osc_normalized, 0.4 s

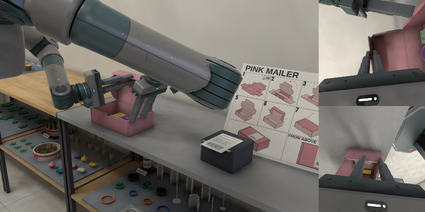R 508 -114 73, 0 44 -90, -100 0 0, 44. L 563 -15 186, 93 -34 14, 15 0 -99, 12. Base. Camera -244 -877 492, 71 62 -33, 66 -75 1

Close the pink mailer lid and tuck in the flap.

[0.000, 0.000, 0.000, 0.000, 0.000, 0.000, 0.32, -0.166, -0.001, -0.079, -0.011, 0.456, 0.001, 0.62, 0.000, 0.000, 0.000]
